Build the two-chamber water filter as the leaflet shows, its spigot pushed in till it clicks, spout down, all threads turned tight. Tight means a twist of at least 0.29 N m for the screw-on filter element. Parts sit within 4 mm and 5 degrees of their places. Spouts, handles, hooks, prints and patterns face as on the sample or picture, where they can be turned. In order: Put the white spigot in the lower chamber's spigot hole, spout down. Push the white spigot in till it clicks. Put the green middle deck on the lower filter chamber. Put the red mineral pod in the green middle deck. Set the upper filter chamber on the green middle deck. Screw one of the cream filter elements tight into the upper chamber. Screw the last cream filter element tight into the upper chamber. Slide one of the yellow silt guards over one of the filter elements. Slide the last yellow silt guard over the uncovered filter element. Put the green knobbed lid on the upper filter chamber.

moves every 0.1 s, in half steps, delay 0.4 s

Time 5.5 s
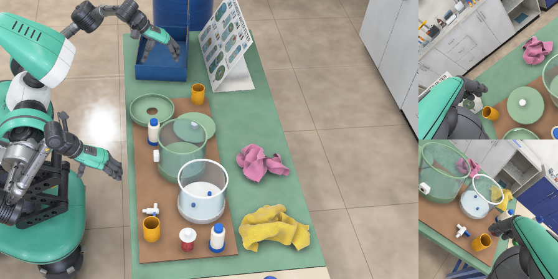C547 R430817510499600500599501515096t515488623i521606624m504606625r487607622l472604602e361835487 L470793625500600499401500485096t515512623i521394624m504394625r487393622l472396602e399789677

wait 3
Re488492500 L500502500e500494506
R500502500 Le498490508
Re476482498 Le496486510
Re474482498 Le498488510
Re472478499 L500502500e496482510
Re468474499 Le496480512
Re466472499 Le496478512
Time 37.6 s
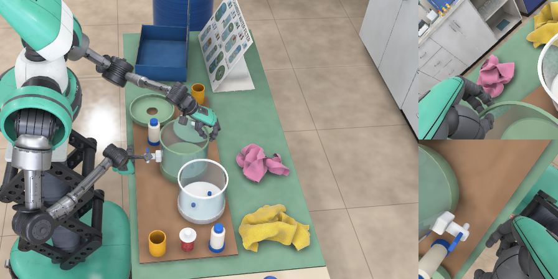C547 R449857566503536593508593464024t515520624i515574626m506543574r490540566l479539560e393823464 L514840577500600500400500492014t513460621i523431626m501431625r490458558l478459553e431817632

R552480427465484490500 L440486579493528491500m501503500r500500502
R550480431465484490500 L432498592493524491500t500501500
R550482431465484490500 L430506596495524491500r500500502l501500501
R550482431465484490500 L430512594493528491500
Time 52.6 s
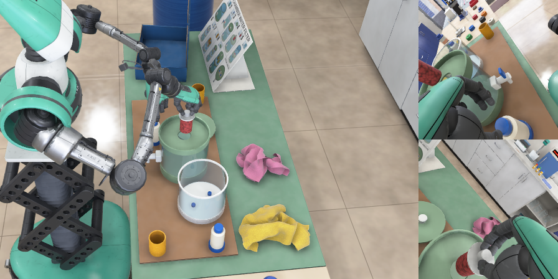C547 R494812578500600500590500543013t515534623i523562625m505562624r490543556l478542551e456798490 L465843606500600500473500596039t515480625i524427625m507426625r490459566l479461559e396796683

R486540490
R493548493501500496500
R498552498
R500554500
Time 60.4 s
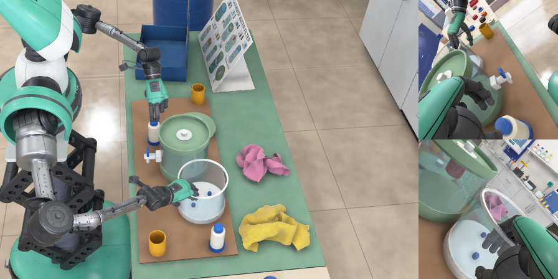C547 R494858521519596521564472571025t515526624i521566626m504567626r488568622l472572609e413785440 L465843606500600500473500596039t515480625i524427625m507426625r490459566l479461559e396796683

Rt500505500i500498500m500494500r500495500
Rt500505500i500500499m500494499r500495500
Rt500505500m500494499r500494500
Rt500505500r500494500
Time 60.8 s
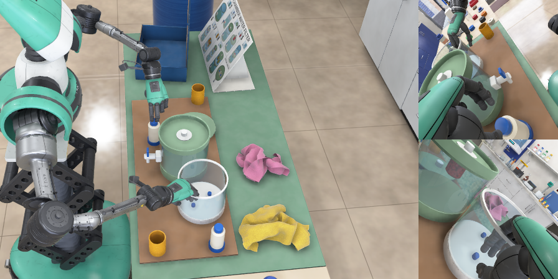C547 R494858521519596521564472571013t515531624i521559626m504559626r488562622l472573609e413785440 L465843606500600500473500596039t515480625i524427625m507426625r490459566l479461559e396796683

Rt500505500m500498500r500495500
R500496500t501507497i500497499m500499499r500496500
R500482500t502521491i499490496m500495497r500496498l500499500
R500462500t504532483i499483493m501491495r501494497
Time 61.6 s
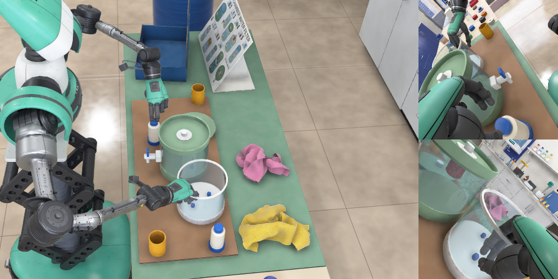C547 R493856521518596521564473572000t516539624i520555624m504551625r487553622l472573609e413783439 L465843606500600500473500596039t515480625i524427625m507426625r490459566l479461559e396796683

R476388464502498498500l500497500
R477388468502496498500
R487384482502492498500i502481491l501497499e458448499
R498386500502484498500e480482501
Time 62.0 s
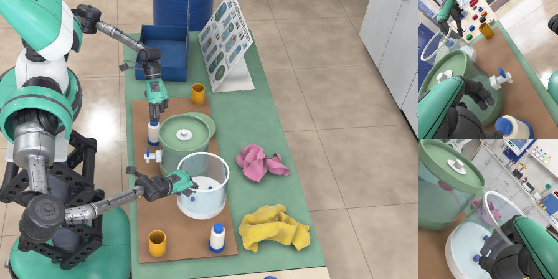C547 R491838516518596520564473572000t517541623i520555624m505550624r487550621l472571609e407768436 L465843606500600500473500596039t515480625i524427625m507426625r490459566l479461559e396796683

R508404526502474498500t502536479r501497499l500498500
R514430549502466500500
R516452576502460500500
R515462594502460500500l500498500
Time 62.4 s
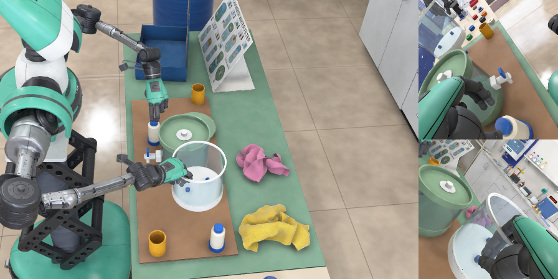C547 R487817511517596521561473575000t517541623i518554624m506549624r488548621l473567609e399756435 L465843606500600500473500596039t515480625i524427625m507426625r490459566l479461559e396796683

R513470607502464498500
R510476613504468499500
R508484613504466499500t501536479l501498500e603558565
R509490607504464499500e598542573
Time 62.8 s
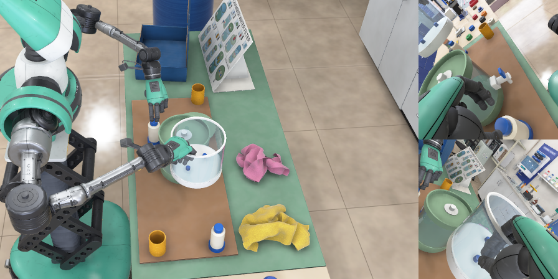C547 R489804522511596524541474587000t517541623i519554624m506549624r488549621l472566609e413770437 L465843606500600500473500596039t515480625i524427625m507426625r490459566l479461559e396796683

R508496588502462498500
R505504566502462498500r501495498l500498500
R502516539503464496500
R499528516505468497500
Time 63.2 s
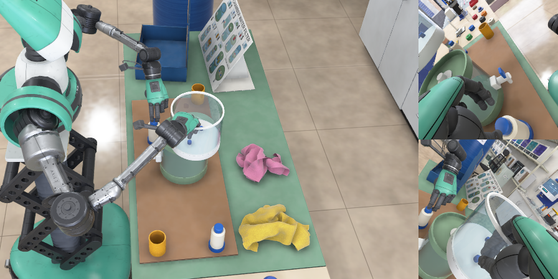C547 R491800544504596526518473595000t517541623i519554624m506549624r488549621l472564609e435783450 L465843606500600500473500596039t515480625i524427625m507426625r490459566l479461559e396796683

R497532504504478499500t500535479l500498500
R498528498502488500500
R498516500
Ri500480490r500495497l500498499
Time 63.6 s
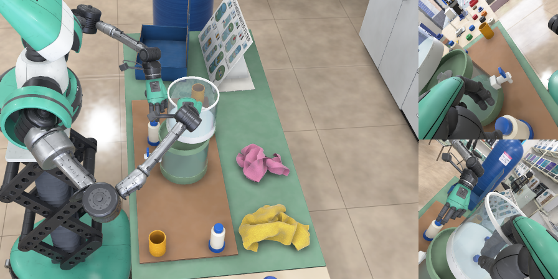C547 R492802556498596527493473596000t517541623i519554624m506549624r488549622l473562609e444788461 L465843606500600500473500596039t515480625i524427625m507426625r490459566l479461559e396796683

hold
hold
Rt499535479i498482491
hold
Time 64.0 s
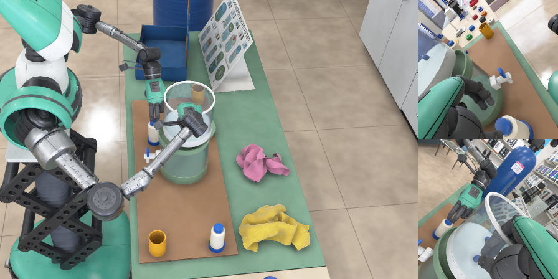C547 R492807556496596527485473595000t517541623i519554624m506549624r488549622l472560609e445790462 L465843606500600500473500596039t515480625i524427625m507426625r490459566l479461559e396796683

hold
R500496498t498536479i496485493r502493497
hold
hold
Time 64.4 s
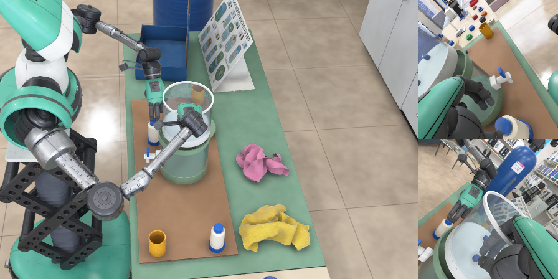C547 R492807556496596527485473595000t517540623i524554624m506549624r487550622l472558608e445790462 L465843606500600500473500596039t515480625i524427625m507426625r490459566l479461559e396796683

Rl501500500
hold
hold
R502498502504494499500 L499510504t500502499i500498500m500498500
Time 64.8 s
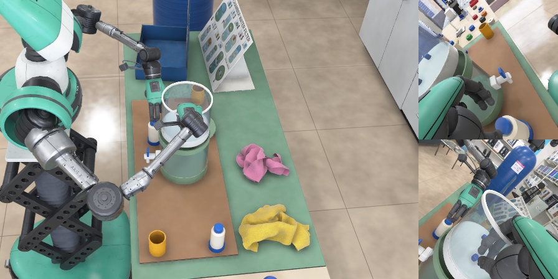C547 R492807556496596527485473595000t518539623i525554624m506549624r488550622l473559608e445790462 L465843606500600500473500596039t515480625i524427625m507426625r490459566l479461559e396796683

R501502504505488497500 L501524508
R503512505505484497500 L500536510t500501500
R504520503503484496500 L501540508
R502522502i495484492r501492496l501500500 L499536504
R498520500502496498500 L500528500
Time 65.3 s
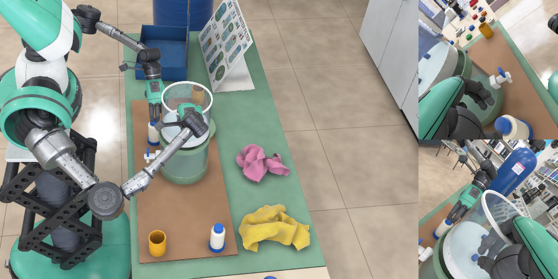C547 R492807556496596528481472594000t518539623i525554624m506549624r488550622l474559608e445790463 L465845607500600500473500596042t515482624i524425625m507424625r490459566l479461559e396796683

R498518500
R498516498 L498504500
R498508500
Rt496537479m499492495l501500500
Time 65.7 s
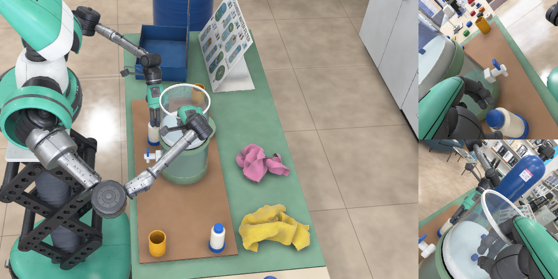C547 R493812557495596528474472592000t518539624i527553624m506549624r488550622l474559608e446792465 L465853608500600500473500596043t515482624i524425625m507424625r490459566l479461559e395798682

L498500500
hold
hold
Ri493484492r502492495l502500500 Lt500494500i500505500m500505500
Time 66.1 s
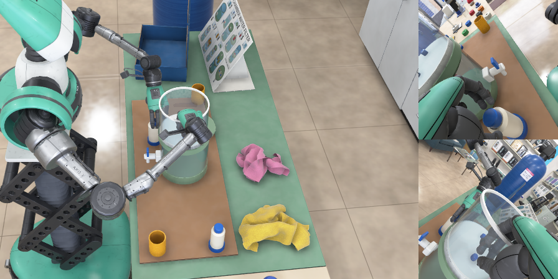C547 R493814556495596528474472592000t518539624i527553624m505549624r488550622l474560608e445793465 L465853608500600500473500596043t515482624i524425625m507424625r490459566l479461559e395798682

Lt500488500i500511500m500511500
Rt496536480i496482491r502491495 Lt500488500i500512500m500511500
Rt498534481r501493496l498502500 Lt500496499i499502500m500501500
Lt502484495i499506498m499507497r500500498l500499498
Lt504468487i498513495m499514494r500500497l501500497
Lt503470488i498515495m499516494l501499497
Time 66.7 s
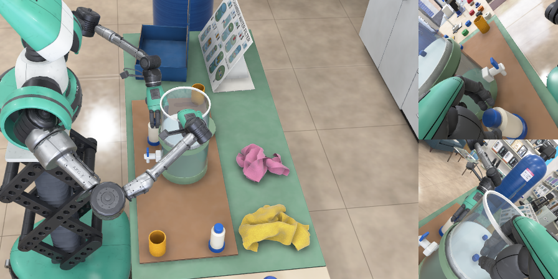C547 R492814556495596528474472592000t516540623i517554624m505549624r489549621l475560608e445793465 L465853608500600500473500596027t515474625i524432625m507431625r490459566l479461559e395798682

Lt502473490r500500497l501499497
L500490500t502474490r500500497
L500474500l500500498
L502448500500498500500i498513496r500500497l500500498
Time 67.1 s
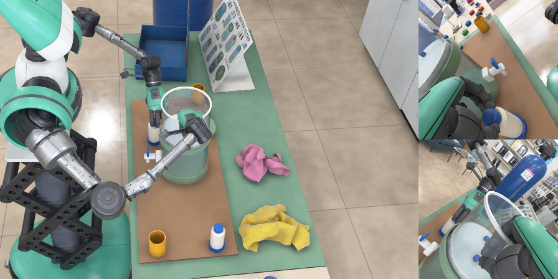C547 R493814557495596528474472592000t516540623i519554624m505549624r489549621l473562608e446793465 L465854608500600500473500596021t516470623i524434625m506432625r490459564l479461557e395798682

L502420498500496500500
L505400497500496500500t503469487i498515495m500516493r500499497l500499498
Rt496534481i501481491r500494496 L505390495500496502500t503466485i497517494m500518492l500499498
L507386493t504463482i497519493m500520491r500499498
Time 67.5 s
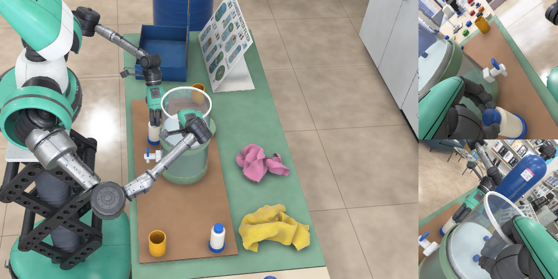C547 R493814557495596528474472592000t516540623i519554624m505549624r489549621l473562608e446793465 L465850608500600500473500596021t515470624i524435625m506433625r490459561l479460554e395797682

R500498500 L510384491500498500500l500499499
L510384491500498500500r500499499e539478496
L509386493500496500500t504464483i497518493
L509386493t504466484i497517494m498519492r499499499
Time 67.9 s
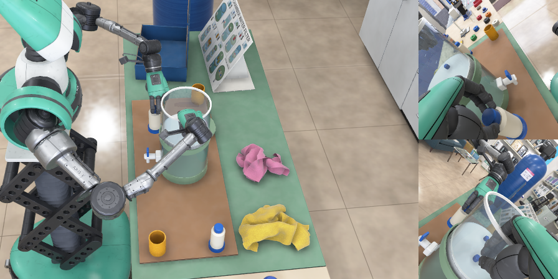C547 R492814556495596528474472592000t516540623i519554624m505549624r488550621l473562608e446793465 L466830607500600500470500595021t515470624i523435625m506433625r490459558l478459552e399792684

L507386493500496502500t504467485i497516494m498518492
L510384491t504468487i498515495m498517493
L510386491500496500500t504469487
Rt496534481i501480490 L514388486t504470487
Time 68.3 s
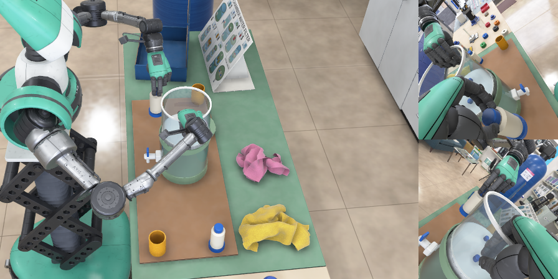C547 R493814557495596528474472592000t516540623i518554624m505549624r488550621l473562609e446793465 L468807606501600500468500595021t514470624i524435625m507433625r490458556l478458551e407788682

L521390481500496500500
L533400469t503471488i497514495m500516493
Rt495534481i499481491m500491495 L550416453502496500500
L565444440502496500500t503470488i497515495m500517493
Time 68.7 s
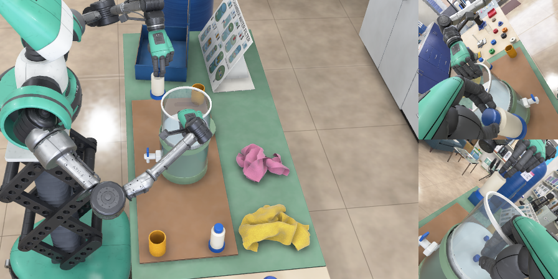C547 R493814557495596528474472592000t516540623i518554624m505549624r488550621l473562609e446793465 L469784604500600500466500594021t515470624i524435625m505433625r490457556l478458551e420783678

L576478429500494498500t503470487
L578512430
L573538437500496498500
L551558458500496498500
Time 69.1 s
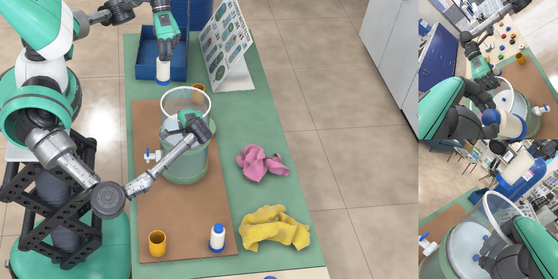C547 R493814557495596528474472592000t516540623i521554624m505549624r487550621l473562609e445793465 L477765597500600500464500593021t515470624i523435625m505433625r490457556l478458551e436773666

L525572484t504469486i498516494m500518492
L505580505498498498500
L498582514e470542532
L496580513
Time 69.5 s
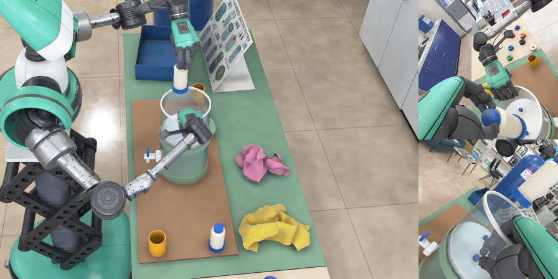C547 R493814556495596528474472592000t516540623i521554624m505549624r487550621l473562609e445793465 L492768584499600501461499592021t514470624i523435625m505433625r490457556l478458551e444773655

L496578510t504468486
L497568508t504467485i498516494
L499552506
L499532504500480500500t504467486
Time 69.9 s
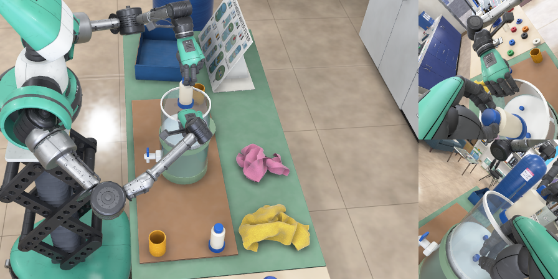C547 R493814557495596528474472592000t516540623i521554624m505549624r487550621l473562609e446793465 L494784584500600500460500592021t514470624i523435625m506433625r490457556l478458551e439781660

L498514502500444500500
L498502502500414500500
L498496500500404500500
L498496498500402498500t503468486
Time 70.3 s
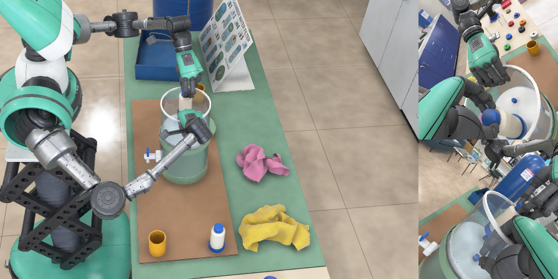C547 R493814557495596528474472592000t516540623i521554624m505549624r487550621l473562609e446793465 L494797586500600500459500591021t514470624i524435625m506433625r490457556l478458551e435787663

L498496498500402498500
L500498498500402500500
L500498498500402500500e543486446
L498498498502402500500e547462447
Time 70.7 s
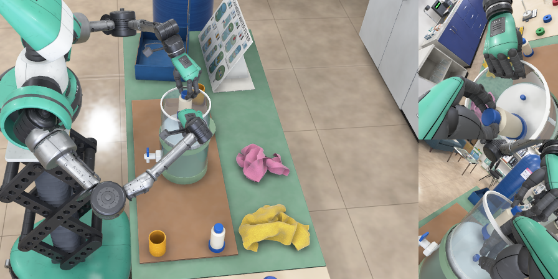C547 R493814557495596528474472592000t516540623i521554624m505549624r487550621l473562609e446793465 L494798586500600500416500554021t514470624i524435625m506433625r490457556l478458551e435786664

L498498500502404500500e547436451
L500498500502422500500e536424467
L500498502502456500500
hold
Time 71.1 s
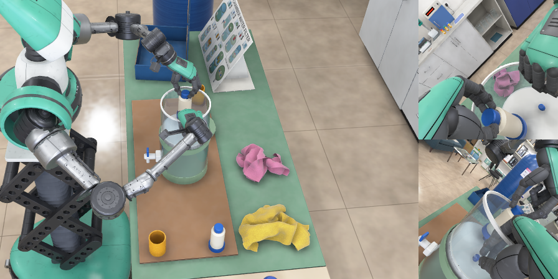C547 R493814557495596528474472592000t516540623i521554624m505549624r487550621l473562609e446793465 L494798586500600499401500489021t514470624i524436625m506433625r490457556l478458551e442783655

Lt504469487i498515495
hold
hold
hold
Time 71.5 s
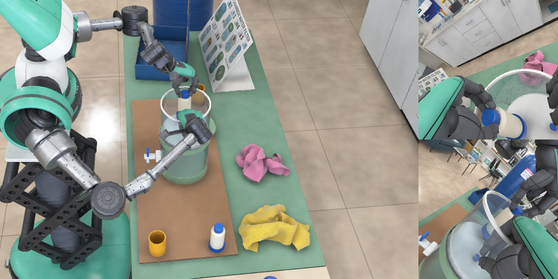C547 R493814556495596528474472592000t516540623i521554624m505549624r487550621l473562609e446793465 L494798586500600500415501447021t514470624i524436625m506433625r490457556l478458551e447773650

L500498498
Ri499481490
L498496498
Lt505470487e499492504
Ri500480489 L498498500
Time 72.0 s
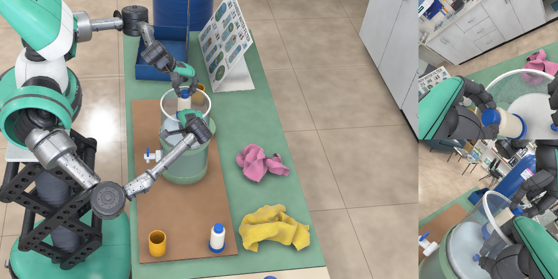C547 R493814556495596528474472592000t516540623i521554624m505549624r487550621l473562609e446793465 L494798586500600500415500447021t514470624i524436625m506433625r490457556l478458551e447773650

hold
hold
L502506498
L506514499e500494502
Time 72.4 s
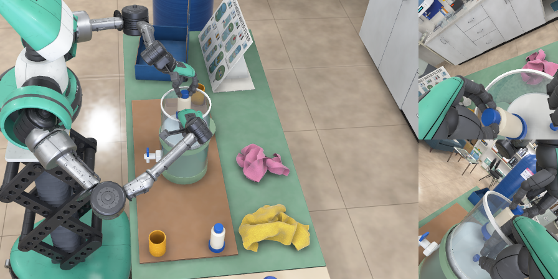C547 R493814556495596528474472592000t516540623i520554624m505549624r487550621l473562609e445793465 L494797585500600500415500448021t515470624i524436625m506433625r490457556l478458551e447772650

L506520499e499490506
L502518500e499490506
L500514500e499492504
L498510500e497490508
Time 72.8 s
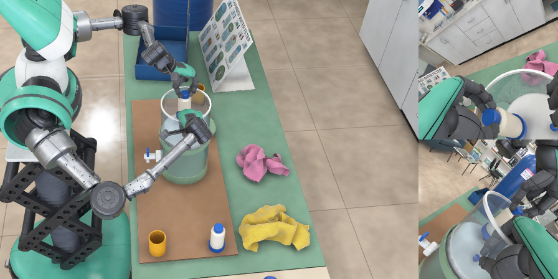C547 R493814557495596528474472592000t516540623i520554624m505549624r487550621l473562609e445793465 L494799585500600500415500448021t515470624i524436625m506433625r490457556l478458551e447772650

L498506500e497492506
hold
hold
L500502502500514500500e493488515
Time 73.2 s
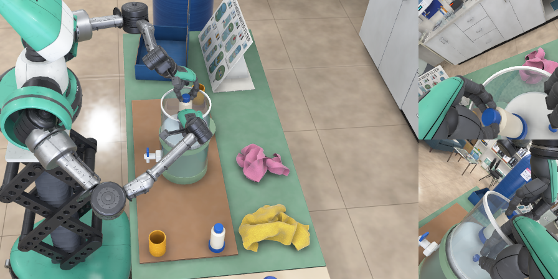C547 R493814557495596528474472592000t516540623i520554624m505549624r487550621l473562609e446793465 L495802585500600500415500448021t515470624i524436625m506433624r490457556l478458551e447770651

L500502502500532500500e485478530
L500504502500564502500
L500504500500594502500t502468487i497515495m500516493
L498504502500612502500
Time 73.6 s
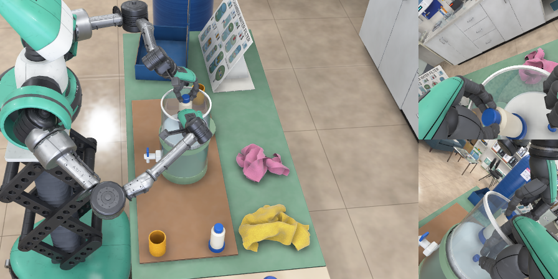C547 R493814557495596528474472592000t516540623i520554624m505549624r487550621l473562609e446793466 L495802585501600500413501450021t515470624i524436625m506434624r490457556l478458551e446768652

L498504502498616500500
L500504502498616500500
L500504500498616500500
L500504500498616500500
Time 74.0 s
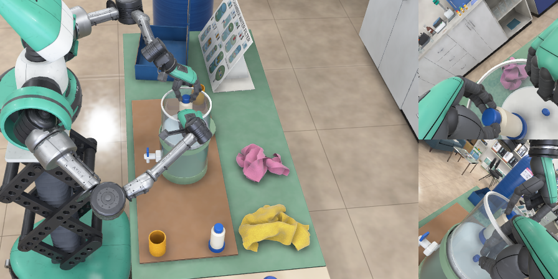C547 R492814556495596528474472593000t516540623i520554624m505549624r488550621l473562609e446793465 L495802585500600500400500505021t516470624i524436625m506434624r490457556l478458551e438768664

L502504498498614500500t501469487i497514495
L502504498498614500500
L500504498500616500500
L500504498500616502500e553506434
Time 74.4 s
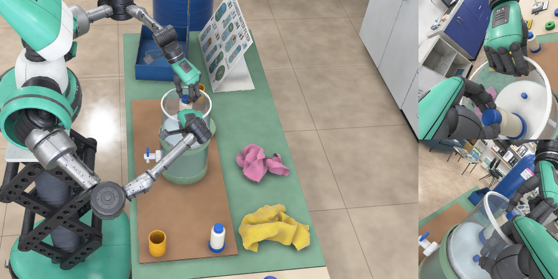C547 R492814556495596528474472593000t516540623i520554624m505549624r488550621l473562609e446793465 L495802585500600501434499575021t516471624i524436625m506434624r490457556l478458551e432771671

L499504496500616502500
L499504496500616502500t501467486i498515495e557482412
L499504496500618502500
L499502496500618502500e547466400
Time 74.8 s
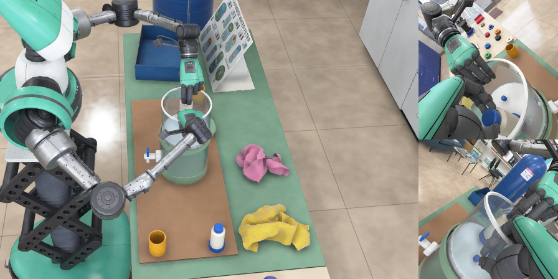C547 R492814556495596528474472593000t516540623i520554624m505549624r488549620l473562609e446793465 L495802586500600501506499600021t515471624i523436625m506434624r490457556l478458551e439774662

L497502495500616502500e538446405
L497502495500608500500e528426415
L499502496500600500500e513408423
Re498504500 L498502498500600500500e503398419
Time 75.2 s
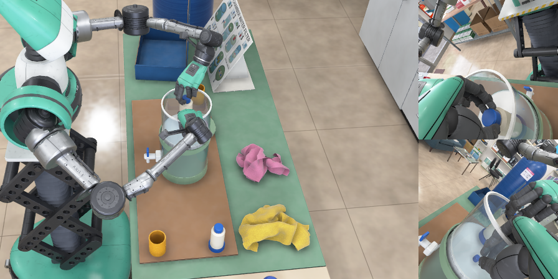C547 R493814556495596528474472593000t516540623i520554624m505549624r488549620l473562609e445793465 L495802586500600500576500565021t515471624i524436625m506434624r490457556l478458551e450770644

L498500500502606500500e494400416
Re500496498 L500500500502588502500e490432436
L500500500502548502500
L498500500500516502500
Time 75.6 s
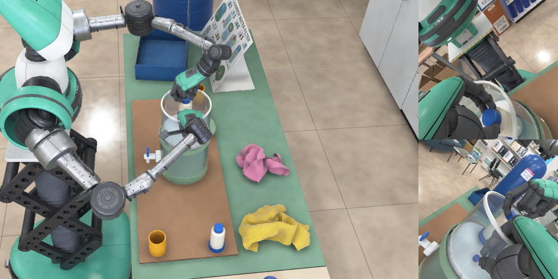C547 R493814556495596528474472592000t516540623i520553624m505549624r488550621l473562609e445793465 L495803585501600500600499499021t515471624i524436625m507434624r490457556l478458551e453753628

Lt501468487i498514495
hold
hold
L500500498500498500500t501476491i498510496m499512495
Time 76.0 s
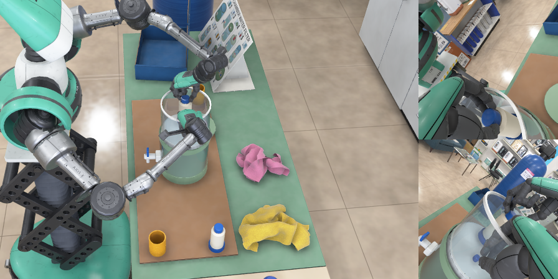C547 R492814556495596528474472592000t516540623i520554624m505549624r487550621l473562609e446793465 L495803585500600500592500461021t515471624i524436625m507434624r490457556l478458551e452744620

L500500498500496500500t500492498i499503499m500504499
L500500500500486500500t500501500i500499500m501500500
L498500500500472500500t500502500i500499500m500499500
L498502500500438498500t501502500i500498500m500499500
